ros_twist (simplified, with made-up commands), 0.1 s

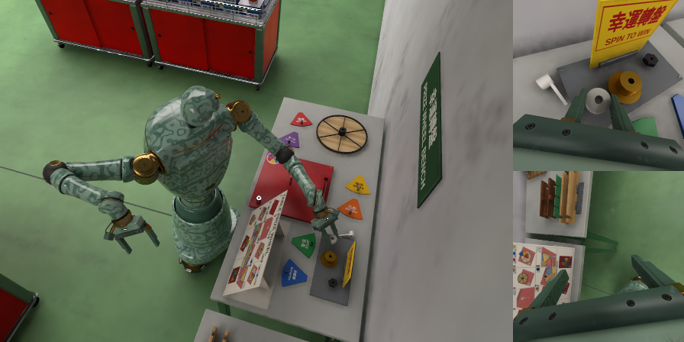R 322 -421 282, 54 2 -84, -57 -73 -38, 110. L 727 243 51, 73 -8 -68, -11 -99 0, 38. Base. Camera 982 -490 1501, -42 41 -81, 67 74 2

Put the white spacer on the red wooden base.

right_twist: {linear: {x: 0.000, y: 0.000, z: 0.000}, angular: {x: 0.00, y: 0.00, z: 0.00}}
right_gripper: {position: 0.110}
left_twist: {linear: {x: 0.002, y: -0.001, z: 0.158}, angular: {x: 0.00, y: 0.00, z: 0.00}}
left_gripper: {position: 0.029}
cmd_vel: {linear: {x: 0.000, y: 0.000}, angular: {z: 0.00}}
